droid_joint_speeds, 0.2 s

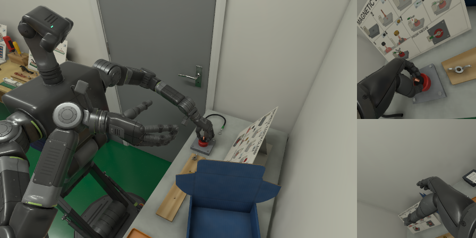R joints 79 36 -47 135 -141 82 -33, 423 -16 565, 40 90 -13, 90 -42 -14, 96, tips 15 -12 123, 21 106 124, 4 106 125, -13 107 122, -28 104 102. L joints -7 58 -8 106 34 -53 36, 406 430 59, 1 0 -100, -99 -17 -1, 24, tips 15 -27 124, 23 -66 125, 7 -66 126, -10 -43 56, -22 -42 51. Torso joints 386. Base. Camera 678 -413 962, -34 67 -66, 89 45 0

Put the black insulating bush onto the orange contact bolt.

[0.00, 0.00, 0.00, 0.00, 0.00, 0.00, 0.00, 0.00, 0.000, 0.000, 0.000, 0.000, 0.000, 0.000, 0.000, 0.000, 0.000, 0.000, 0.000, 0.000, 0.000, 0.000, 0.000, 0.00, 0.00, 0.00, 0.00, 0.00, 0.00, 0.00, 0.90, 0.000, 0.014, 0.005, -0.003, -0.009, 0.003, 0.000, -0.006, 0.002, 0.000, 0.000, 0.000, 0.000, 0.000, 0.000, 0.000, 0.000, 0.000, 0.00]
